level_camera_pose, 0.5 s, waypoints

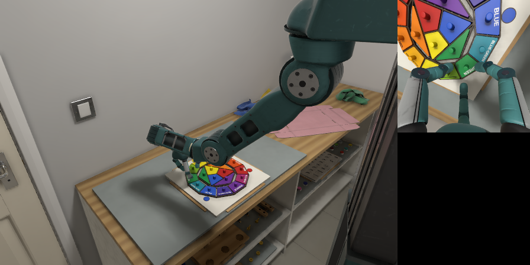R -60 708 904, 20 97 12, -82 24 -52, 49, tips 0 -32 153, 29 17 152, -29 16 152. Base. Camera 785, -2 51 86, 100 4 0
R485677476520597512418524448049t500500500i500500500m500500500 B500500500

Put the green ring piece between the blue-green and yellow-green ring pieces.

R467656477519597515425524439064t500492500i506504500m493504500
